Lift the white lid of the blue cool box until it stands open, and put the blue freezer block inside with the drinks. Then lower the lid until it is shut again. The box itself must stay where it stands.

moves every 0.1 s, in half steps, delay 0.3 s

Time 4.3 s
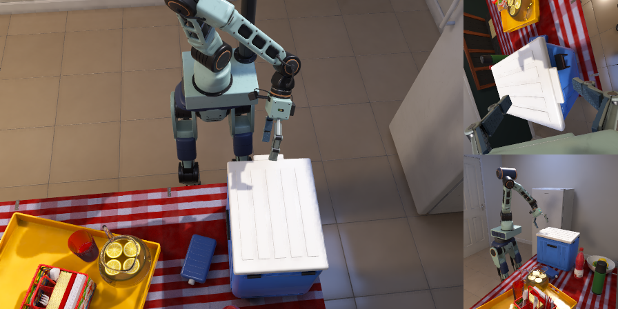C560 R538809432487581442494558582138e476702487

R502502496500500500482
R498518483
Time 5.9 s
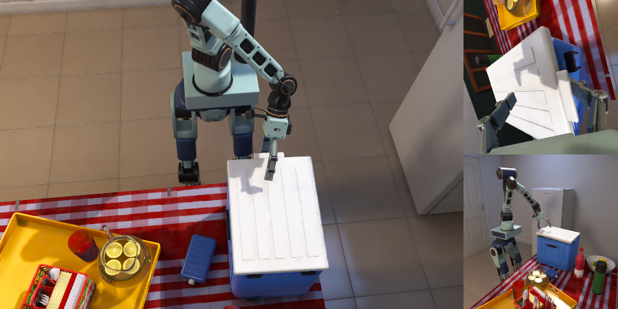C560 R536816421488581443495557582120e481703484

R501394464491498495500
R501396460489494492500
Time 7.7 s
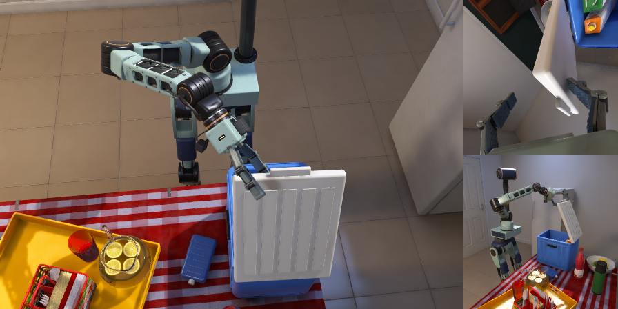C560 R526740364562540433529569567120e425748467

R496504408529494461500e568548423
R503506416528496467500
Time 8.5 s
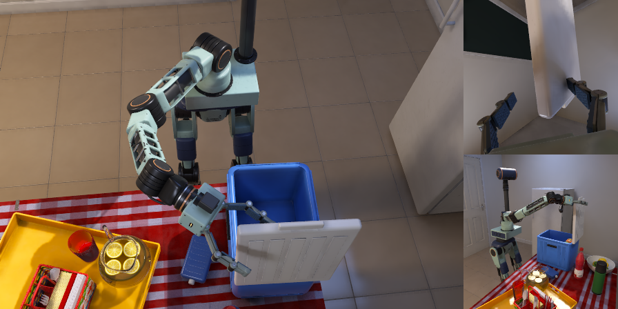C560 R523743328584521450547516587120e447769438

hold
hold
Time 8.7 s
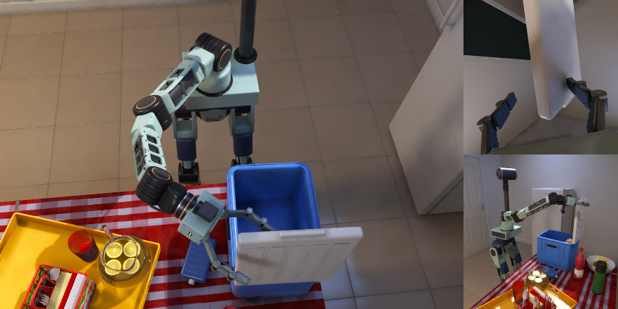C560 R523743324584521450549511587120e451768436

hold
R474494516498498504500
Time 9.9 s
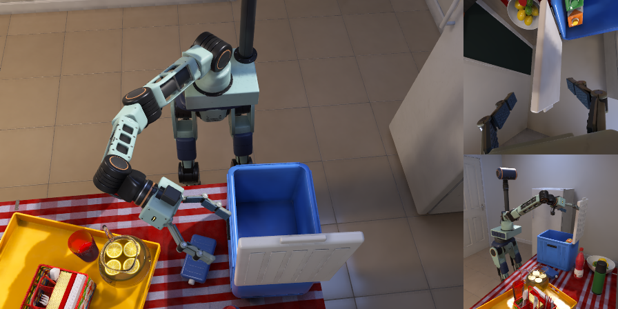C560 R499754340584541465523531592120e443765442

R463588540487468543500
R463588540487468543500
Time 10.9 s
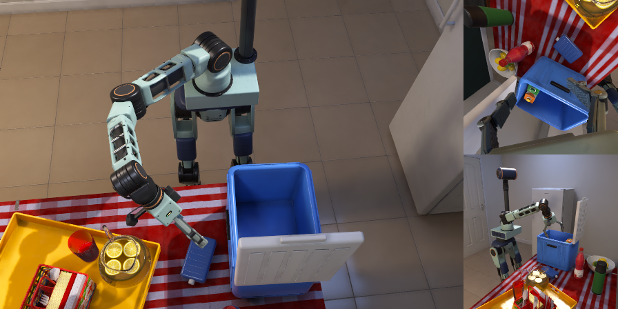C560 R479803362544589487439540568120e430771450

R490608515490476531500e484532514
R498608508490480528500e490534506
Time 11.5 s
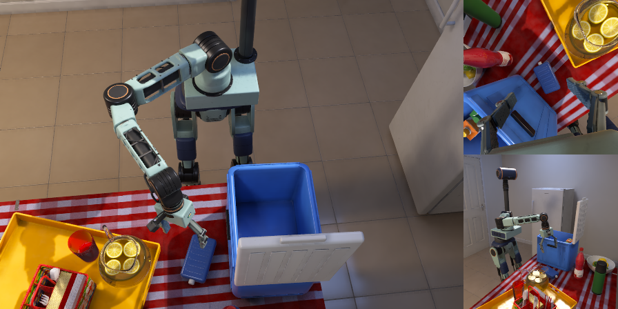C560 R474837369511598483410517541120e423781456

R512598499494488515500e509536491
R513582500e513542489
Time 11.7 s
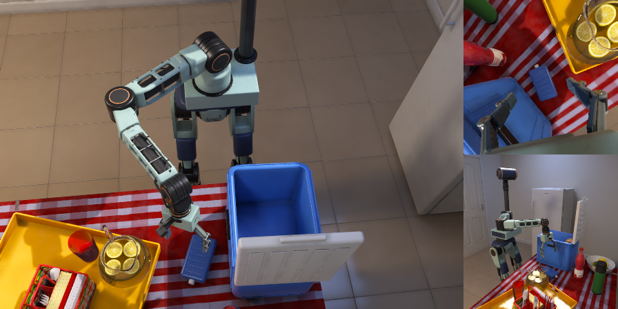C560 R474849369503598480406510534120e423784455

R511558501498498504500
R506530501
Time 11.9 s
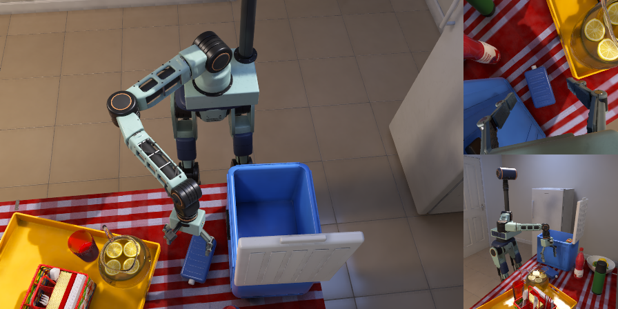C560 R476860369497597477404503528120e424788454

hold
hold
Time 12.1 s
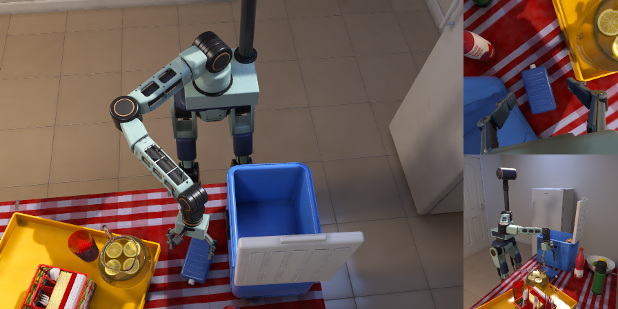C560 R477870369494597477403500525120e426793453

hold
hold
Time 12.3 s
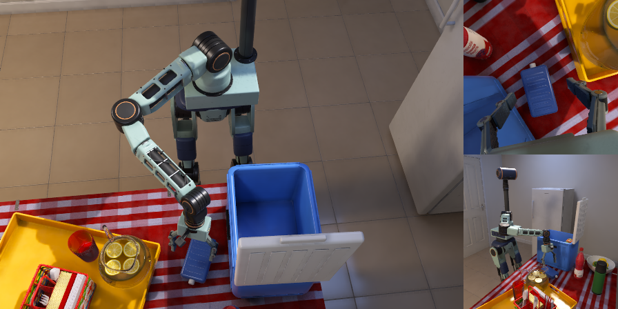C560 R478874369493597476403499524120e426794453

R512522504
R520544508e506524497
R520556508e509534496
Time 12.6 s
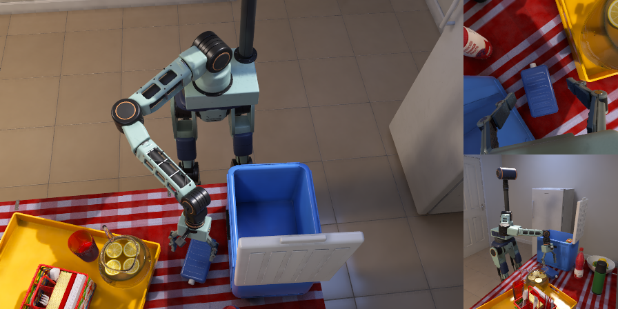C560 R478874369494597476403500524120e426794453

R511554506e508532497
R505556503e507530499
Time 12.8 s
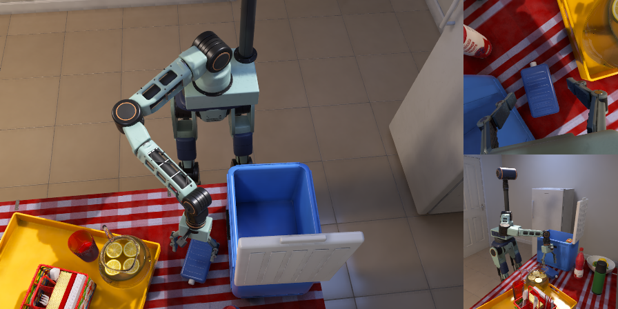C560 R480877370494597476403500524120e426795452

R503554499e506528501
R500546500e507524499
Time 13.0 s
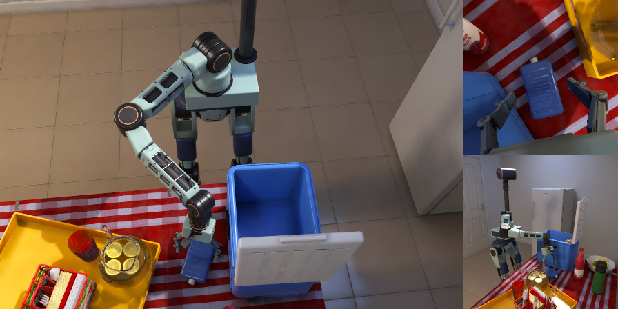C560 R482883371493597476403500524120e427798452

R498534499e504518502
R499520502
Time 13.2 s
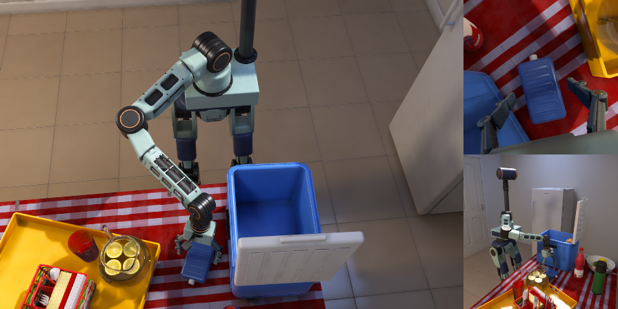C560 R482889371494597476403500525120e428802452

R502508501
hold
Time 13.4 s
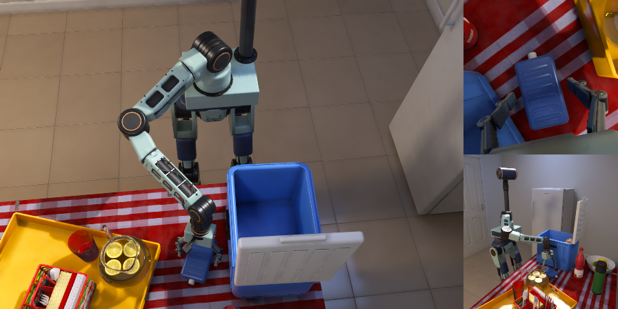C560 R482894371494597476403500525120e429804451

R500500500500500500465
hold
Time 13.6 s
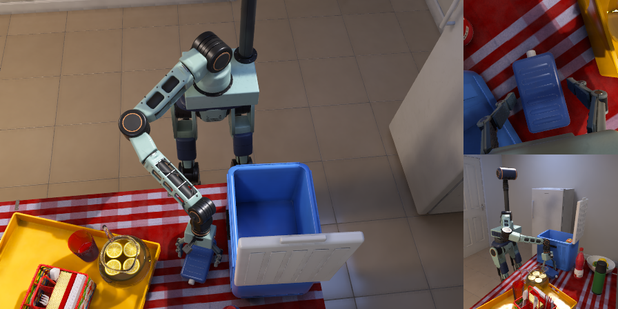C560 R482895371494597476403500524120e430806452

hold
hold
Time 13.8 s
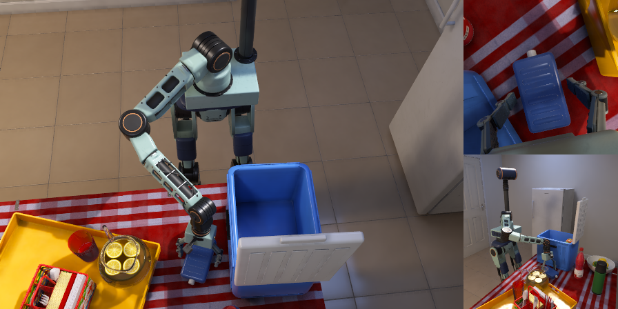C560 R482896371494597476403500524120e430806452

hold
hold
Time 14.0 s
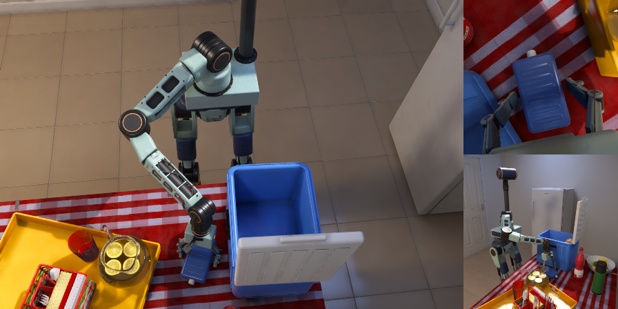C560 R482896371494597476403500524108e430806452

hold
hold
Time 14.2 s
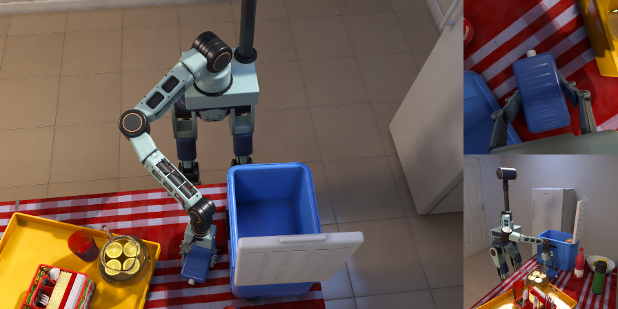C560 R482896371494597476403500524092e430806452

R500498500500500500490
hold
hold
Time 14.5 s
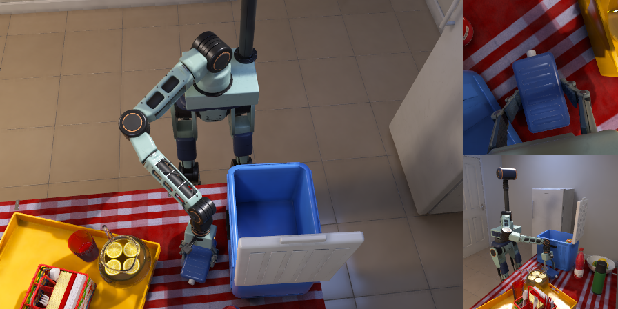C560 R482896371494597476403500524092e430806452

hold
hold
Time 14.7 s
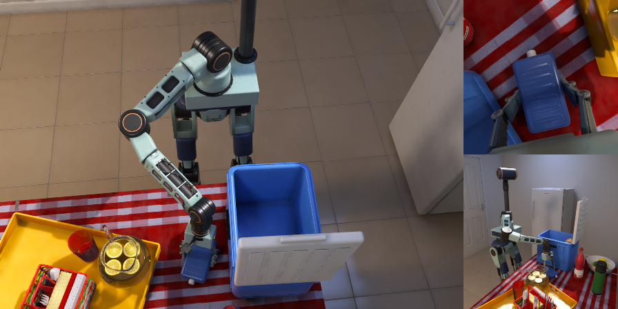C560 R482896371494597476403500524092e430806452

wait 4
R500468500
R500436500e490468502
R500408500e487456502
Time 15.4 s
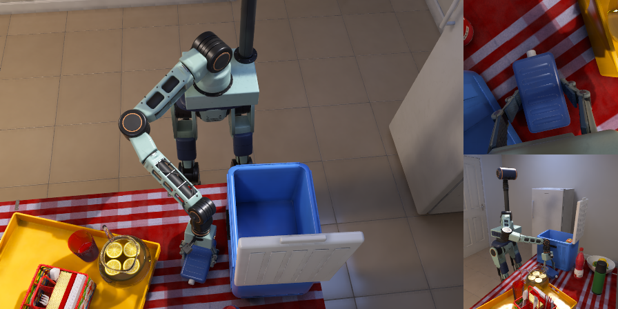C560 R482896371494597476403500524091e430806452

R502394501e487446502
R502384501e490442502
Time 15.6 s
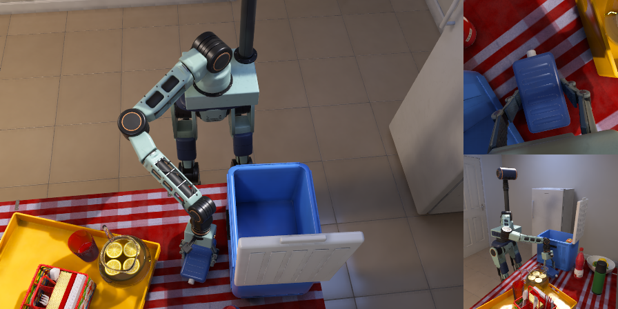C560 R482891371494597476403500525091e429804451

R502382501e492438503
R500388500
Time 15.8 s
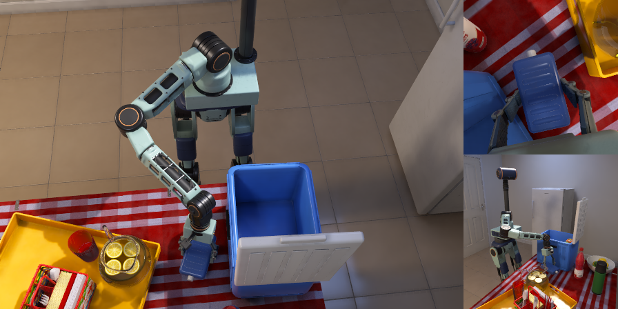C560 R482881371494597476403500524091e428800452

R500386500e500444500
R502386501e501446503
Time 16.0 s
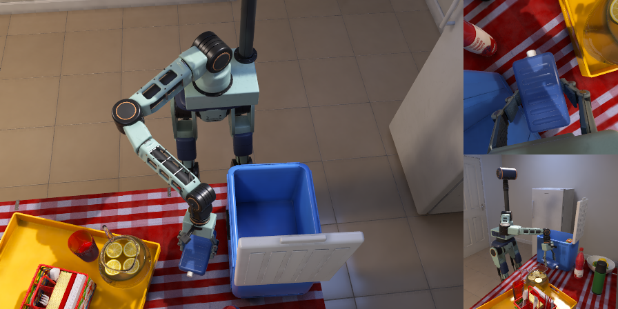C560 R482869371494597476403500524091e427794452

R502386501e503442504
R502382501500496500500e504440505
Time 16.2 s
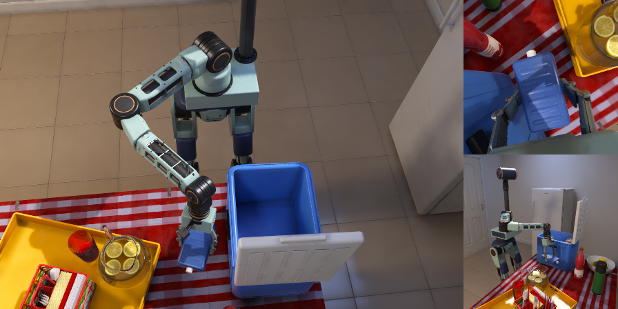C560 R482856371493597476403500525091e426787452

R502386501500494500500e507446504
R504388502500494500500e513446500
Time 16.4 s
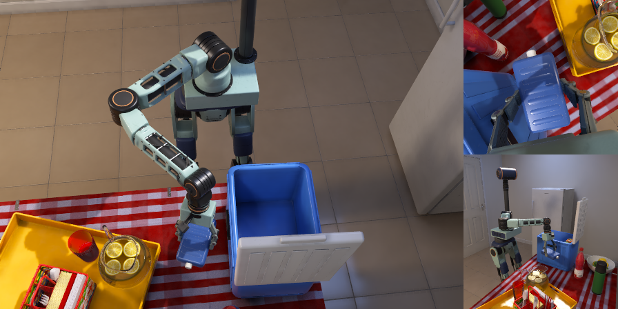C560 R482845371494597476403500525091e426781452

R513390505500492500500e516446499
R540406514500488500500e521454495
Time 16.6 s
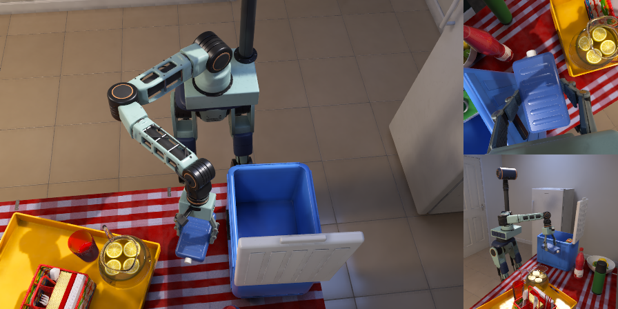C560 R482832371494597476403500523091e427775453

R567430524500486500500e530462486
R590466531499488502500e533474479
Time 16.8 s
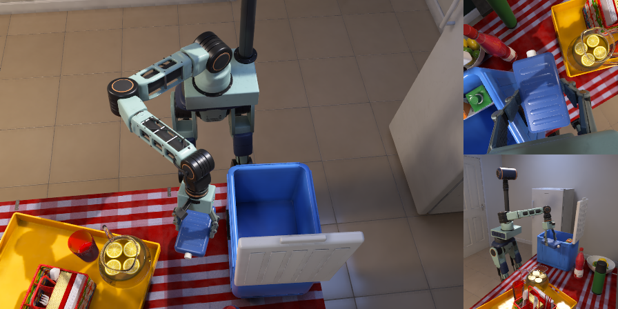C560 R483820371495597476402500520091e428769453

R600492534499488502500e536486474
R605506537500488500500e538494470
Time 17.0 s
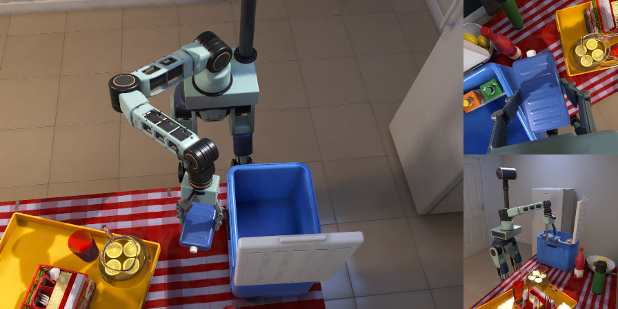C560 R488810373497597475401501515091e430764452

R607510538501488498500e541498469
R603510536501488498500e546498468
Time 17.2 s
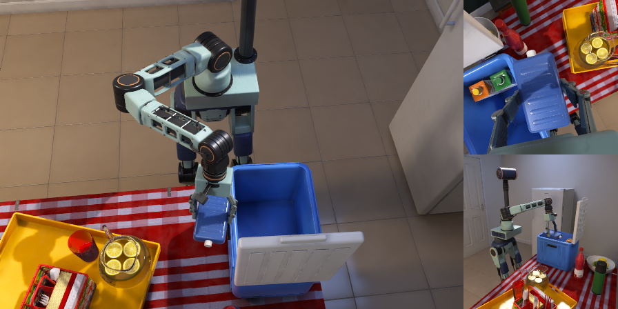C560 R498808377497597475401500511091e434761450

R602512538501488498500e551496468
R600512537500488500500e554494470
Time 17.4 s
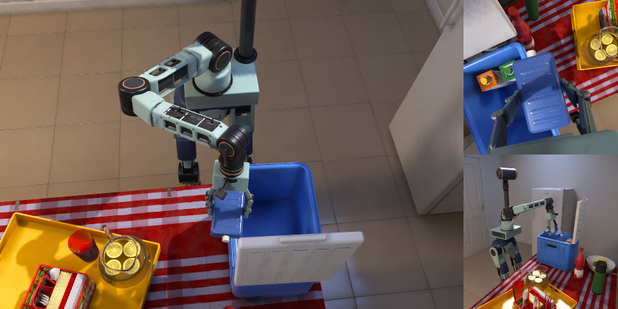C560 R510809381498597475400499507091e438760447

R599510536500488500500e559496470
R580506528501490498500e549500476
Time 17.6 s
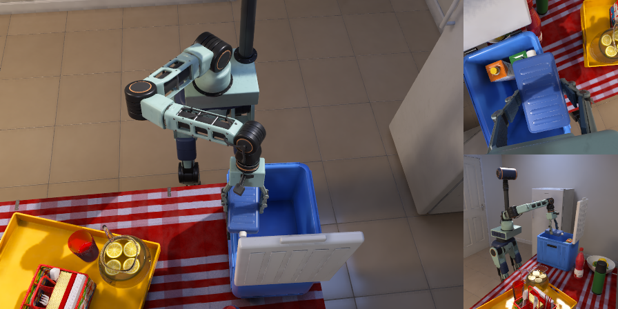C560 R521811385499597475400500502091e444760443

R555504520501494498500e533500484
R528500510
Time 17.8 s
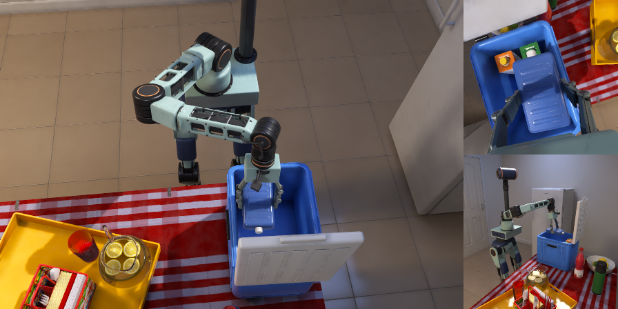C560 R532812389500597475400499497091e450759440

hold
hold
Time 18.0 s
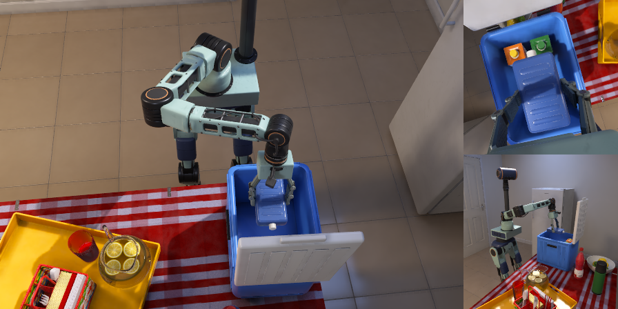C560 R540813392501597475400499494091e456759437

R497498501
R499504502
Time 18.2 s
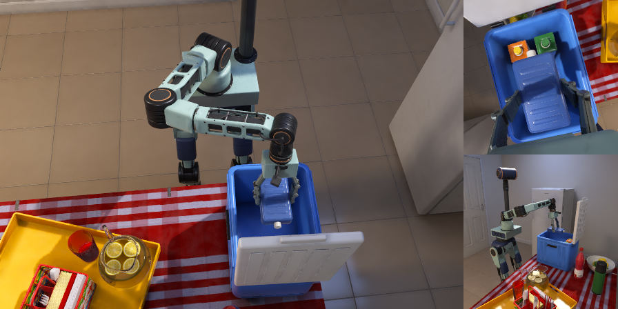C560 R542813393501597475400500494091e458759436

R500530500
R500562500e492532494
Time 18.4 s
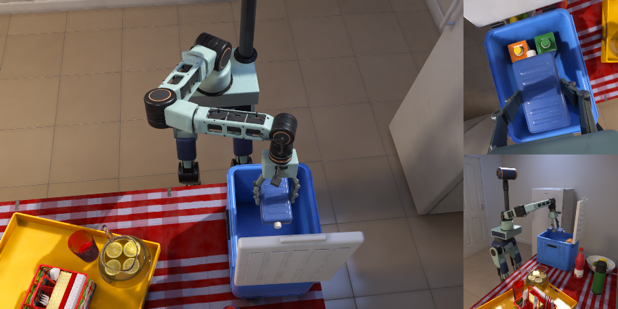C560 R542813393501597475400500494091e458759436

R500590500e489544492
R500602500e489552490
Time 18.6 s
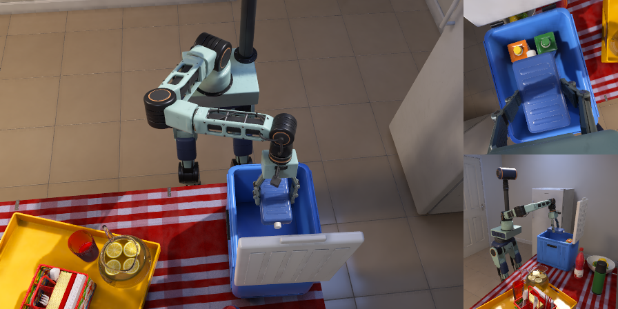C560 R542814393502597475400500494091e458759436

R498608499e491554491
R500608500e496556491
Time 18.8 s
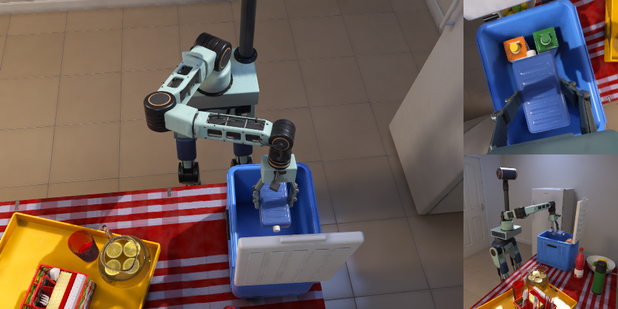C560 R542823393501597475400500494091e457762435

R500608500e497558492
R500606500e501552494
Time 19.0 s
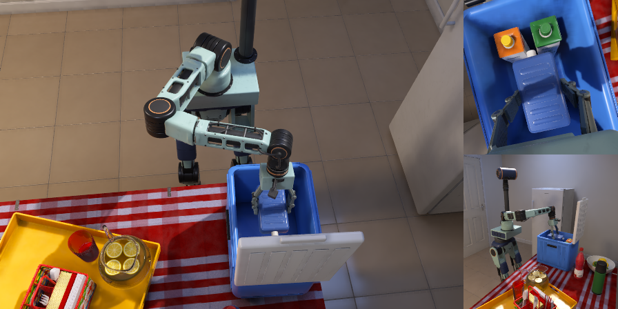C560 R542835393501597475400500494091e457768434

R498606499e500554496
R498606499e503556495
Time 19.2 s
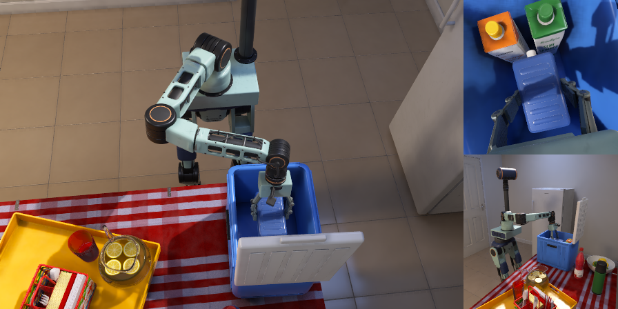C560 R542848393501597476400500494091e456774433

R499602502
R499594502e504554500
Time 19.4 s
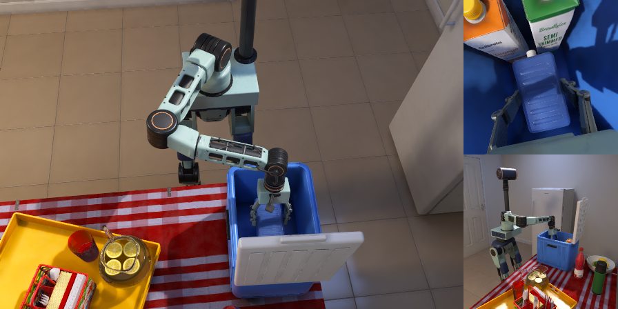C560 R542860393501597476400500494091e456780432

R498568499498500499500
R497550501
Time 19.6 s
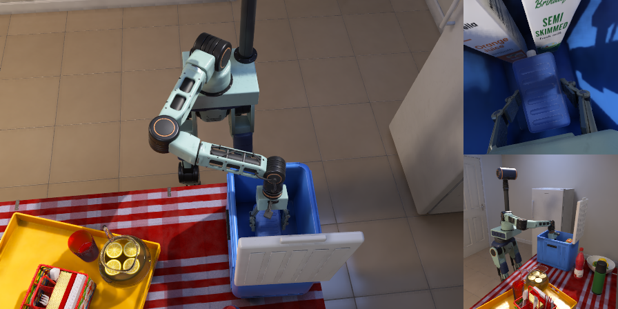C560 R542871393501597476400500494091e457786432

R500532500
R500526500e504520500
